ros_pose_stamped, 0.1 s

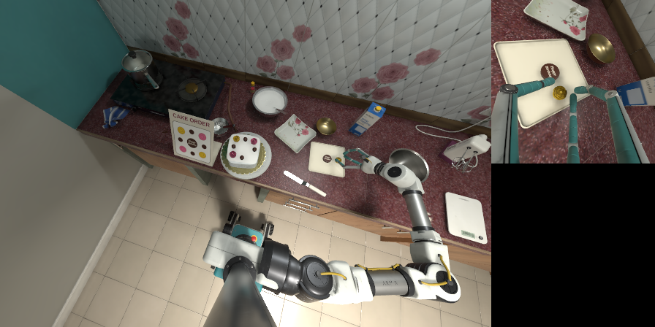R 657 -379 57, 51 43 -74, 72 -69 9, 32, tips 0 -50 200, 8 5 200, -7 5 200. Base. Camera 114 7 958, 34 12 -93, 32 -95 -1
pose: {position: {x: 0.6569, y: -0.3785, z: 0.0569}, orientation: {x: -0.853, y: -0.380, z: -0.345, w: 0.099}}
gripper: {position: 0.0320}
thumb: {thumb_x: 0.0000, thumb_y: -0.0497, thumb_z: 0.1997}
index: {index_x: 0.0076, index_y: 0.0046, index_z: 0.1997}
middle: {middle_x: -0.0074, middle_y: 0.0046, middle_z: 0.1999}
base: {forward: 0.0000, left: 0.0000, turn_left: 0.000}

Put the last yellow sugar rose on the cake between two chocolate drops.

pose: {position: {x: 0.6573, y: -0.3784, z: 0.0564}, orientation: {x: -0.853, y: -0.380, z: -0.344, w: 0.099}}
thumb: {thumb_x: 0.0000, thumb_y: -0.0500, thumb_z: 0.1998}
index: {index_x: 0.0077, index_y: 0.0046, index_z: 0.1996}
middle: {middle_x: -0.0074, middle_y: 0.0047, middle_z: 0.1998}
base: {forward: 0.0002, left: 0.0000, turn_left: 0.000}
